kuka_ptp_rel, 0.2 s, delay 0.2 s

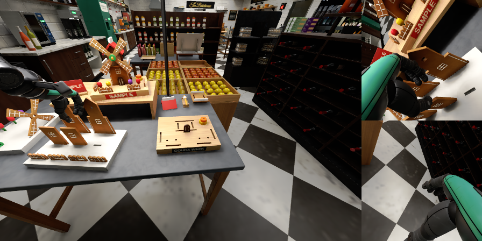R joints 85 135 -44 132 97 -80 43, 278 -487 293, 1 0 -100, 78 -62 1, 96, tips 15 -12 123, 21 106 124, 4 106 125, -13 107 122, -28 104 102. L joints 100 76 -79 112 66 -74 27, 540 350 183, 3 23 -97, -99 10 -1, 28, tips 15 -26 124, 24 -68 126, 7 -69 126, -10 -40 66, -21 -39 59. Torso joints 209. Base. Head -4 30. Camera 164 -7 448, 77 -7 -63, -8 -100 1

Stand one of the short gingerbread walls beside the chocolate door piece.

L: PTP_REL {A1 -1.93, A2 1.50, A3 0.21, A4 -5.51, A5 2.71, A6 3.70, A7 -6.72}
L: GRIP(27.4)
